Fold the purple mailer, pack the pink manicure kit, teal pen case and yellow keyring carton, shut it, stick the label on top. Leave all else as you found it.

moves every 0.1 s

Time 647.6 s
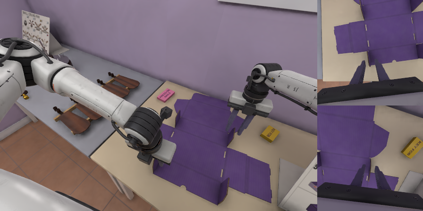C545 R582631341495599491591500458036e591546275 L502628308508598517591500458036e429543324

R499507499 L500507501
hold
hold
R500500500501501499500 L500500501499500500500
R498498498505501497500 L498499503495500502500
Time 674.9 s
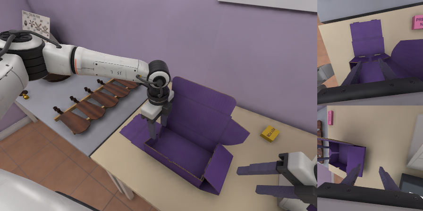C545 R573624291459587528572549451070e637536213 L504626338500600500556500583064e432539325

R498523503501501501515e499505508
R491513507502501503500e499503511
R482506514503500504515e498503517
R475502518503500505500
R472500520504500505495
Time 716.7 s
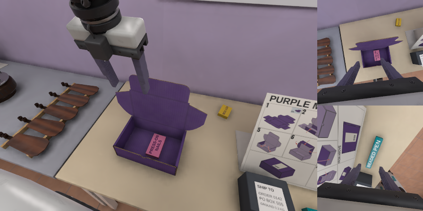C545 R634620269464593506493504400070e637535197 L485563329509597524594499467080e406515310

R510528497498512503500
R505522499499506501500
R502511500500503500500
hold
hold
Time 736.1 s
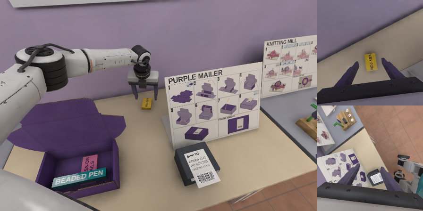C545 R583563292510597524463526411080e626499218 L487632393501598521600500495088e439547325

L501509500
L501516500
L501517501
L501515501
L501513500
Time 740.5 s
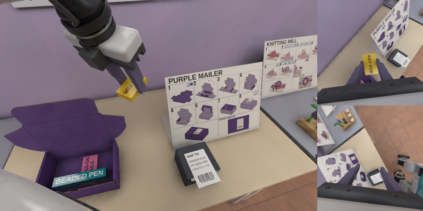C545 R583563292510597524463526411080e626500218 L487563330516591537588503453046e403516309

B484500526
B474499543
R497498499 L497499498 B466498555
B461498562
B461498563
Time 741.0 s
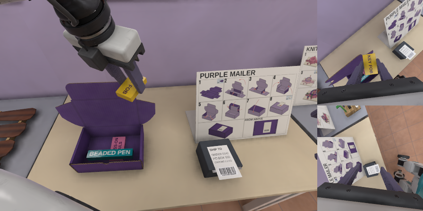C545 R583563292510597524463526411080e626499218 L487563330517591537588503453046e406517312

B464498557
B472498546
B482499531
R502502501 L502501501 B493500514
R502502501 B502500510
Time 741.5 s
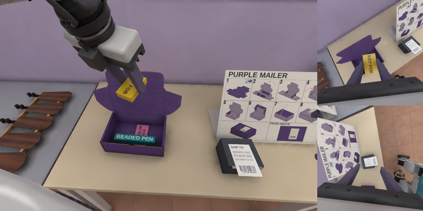C545 R583563292510597524463526411080e626499219 L487563330517591537588503453046e403517308

L502501501 B509500521
R500500501 L500500501 B514501539
B518501554
B521501563
B523501568
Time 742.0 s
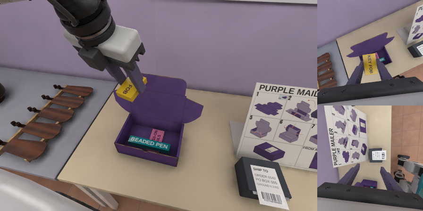C545 R583563292510597524463526411080e625499214 L487563330517591537588503453046e404517309

R500500500 L500500500 B523502568
B522502565
B519501556
B515500544
R501500499 B509500529
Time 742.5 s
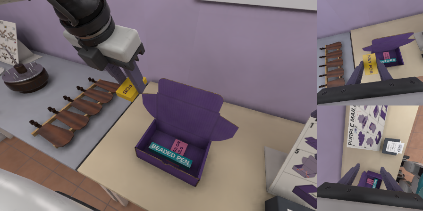C545 R583563292510597524463526411080e625499217 L487563330517591537588503453046e403517308

L501499499 B504500513
R501500498 L501499499
hold
hold
hold
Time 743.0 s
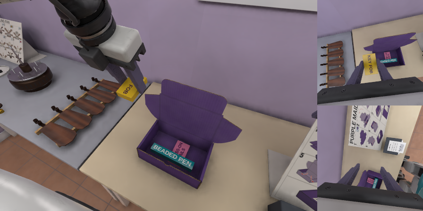C545 R583563292510597524463526411080e626500218 L487563330516591537588503453046e403516308

hold
hold
hold
L506511500498500501500
L512523499496500501500
L518534500495500502500
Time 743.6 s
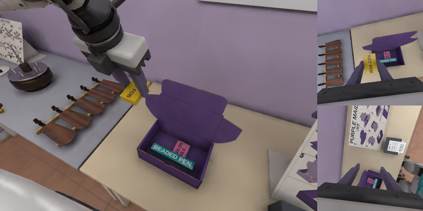C545 R584563292510597524463526411080e626500218 L490568330515593534588502453046e405517311

L522541500495500502500
L525550499495500502500
L526556499494500501500e529518517
L525558499494501501500e528520515
L522557500495501501500e526523513
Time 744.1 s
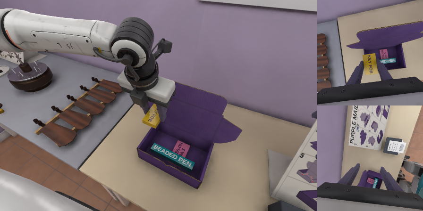C545 R583563292510597524463526411080e626500218 L503595329511597523588501453046e420526320

L516552499496500501500e521523509
L511544499497500501500
L506534500498500500500
L503523501
L500513500
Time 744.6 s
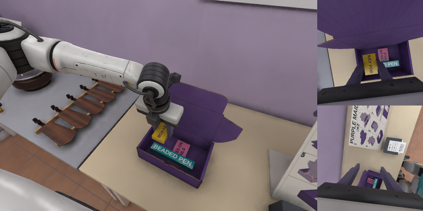C545 R583562292510597524463526411080e626499218 L508616329510598518588500453046e428535323

hold
hold
hold
hold
L501511501
L502524503
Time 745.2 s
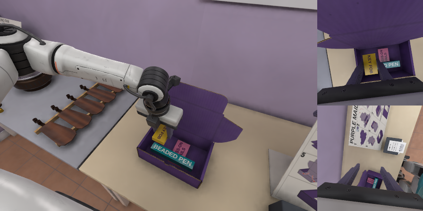C545 R583562292510597524463526411080e626499218 L508618330510598518588500453046e428536324

L504532508
L506532512
L506528511
L505523507
L503519504
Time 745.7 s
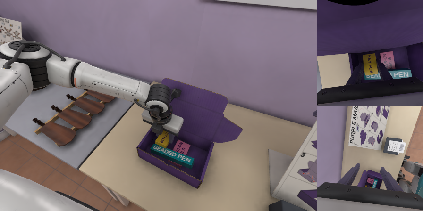C545 R584562292510597524463526411080e626499218 L511633335510598518588500453047e433544324

L501519502
L499517499
L500513500501500500515
L499509499
hold
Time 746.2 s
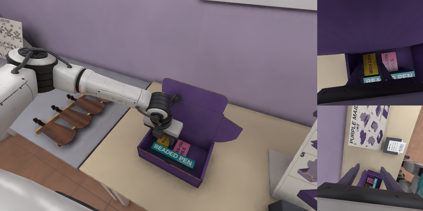C545 R584562292510597524463526411080e626499219 L512639336511597520588500453047e434547325

hold
hold
hold
hold
hold
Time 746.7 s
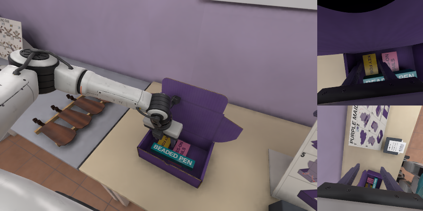C545 R583562292510597524463526411080e626499218 L511640335510598519588500453062e434548324

R500502503500500501495 L500488500
R499503505500500503490 L500474500500500500488
R499504506500500504500 L500461500
R500504506500500504485 L499455498499498500500
R500504506500500503500 L493456493496489500500
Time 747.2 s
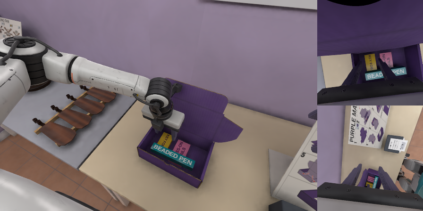C545 R583564294505597524462524411065e626501219 L511625334510598518589499454054e431541324

R499504506500501503495 L487463487493480501500e492480498
R499504507500501504500 L482475483492474501500
R499504508500500504500 L478486480491471501500
R499505509500500504500 L476491481491469501500
R499507510500500504500e502501504 L476493484491469502500
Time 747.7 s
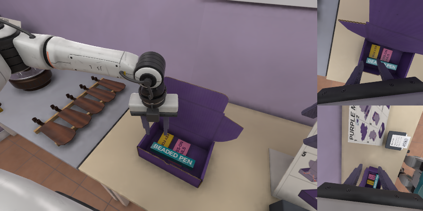C545 R583565297499597523460521411060e627503221 L502612326504600509600496494050e424534322

R499507511501500505500 L478494489492470502500
R499507511501500505500 L479495493492470503500
R499508511500501505500 L481495496492470503500
R498507512500501505500 L483494499492469503500
R499507512500500505500 L485494502492469503500
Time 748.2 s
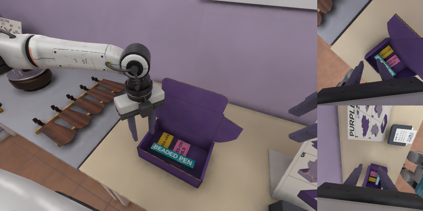C545 R582570304489597523457517411060e628506224 L490609322499600493583505555050e417534320

R499508512500500505500 L487494505492470503500
R498509513500500505500 L489495507492470503500
R498509513500500505500 L490495509492470504500e494496497
R498509514501500505500 L491494510492470504500
R498509514501501505500 L494493510492470504500
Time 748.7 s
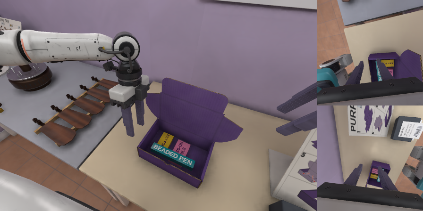C545 R581574310481595523456513411060e628510228 L485606325501598479544519588050e412533317

R498509514500501505500 L495494510492471504500
R498510513500500505500 L495495510492471505500
R497510513500500506500 L496494510491470505500
R497510513500500505500 L498493510490471505500
R497511512501501505500 L499493510490471506500
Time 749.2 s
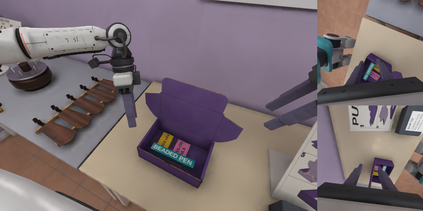C545 R580579318472593523455508411060e628514234 L482602331509593465489536593050e411534317

R497512511501501505500 L499493509490471506500
R497511511500500505500 L499492508489472506500
R496510512500500505500 L500492508489472507500e501496500
R496511512500500505500 L500492508489472507500
R496512510500501504500 L501491508488472507500
